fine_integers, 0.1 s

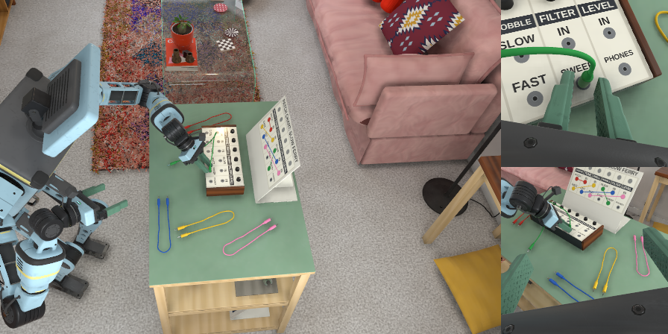R 439 -133 1112, 48 84 -27, 87 -40 29, 110. L 601 269 819, 69 -8 -72, -11 -99 1, 22. Base. Camera 971 -776 2350, -11 58 -81, 95 30 8
43943,-13297,111205,-17137,-13881,-15550,11000,60136,26850,81917,28713,-1500,11510,2162,0,0,0

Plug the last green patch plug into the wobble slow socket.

43940,-13293,111191,-17136,-13880,-15549,11000,59983,26857,82116,28713,-1494,11531,2162,4,0,0
